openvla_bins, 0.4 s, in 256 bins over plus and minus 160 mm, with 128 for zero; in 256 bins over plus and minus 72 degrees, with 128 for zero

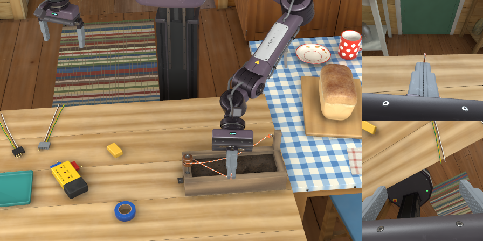R -358 -247 1822, 2 74 67, -94 -21 26, 110. L 134 142 1584, -6 91 -42, -100 -4 7, 0. Camera 1346, -2 -74 -67

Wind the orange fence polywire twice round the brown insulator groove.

127 128 128 128 128 128 255 61 147 111 121 135 136 0
